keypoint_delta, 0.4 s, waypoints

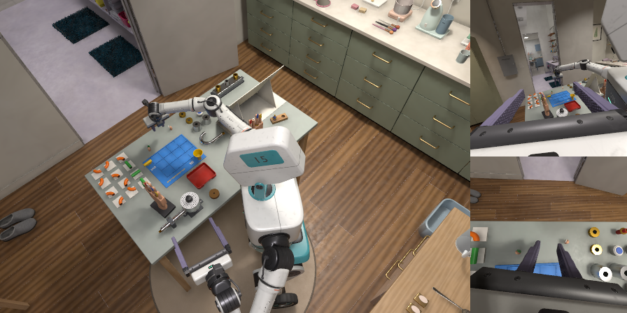R -535 1412 1167, -22 92 34, 83 0 56, 44. L -215 1054 405, -47 11 87, 88 2 48, 128. Base. Camera 1526, -6 83 55, 100 7 0

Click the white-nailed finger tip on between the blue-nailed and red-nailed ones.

R498528503499500499499501499 L500499501 B500500500
